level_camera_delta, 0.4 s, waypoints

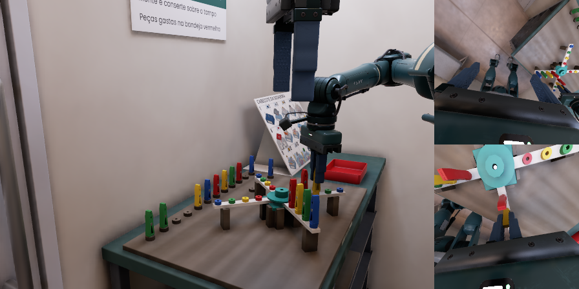R 241 270 793, 0 100 1, -24 -1 97, 11. L 84 24 397, 0 100 0, 1 0 100, 110. Base. Camera 387, 0 23 97, 100 1 0

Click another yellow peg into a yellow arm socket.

R500506500499500500489 L499500501500500500500 B500500500
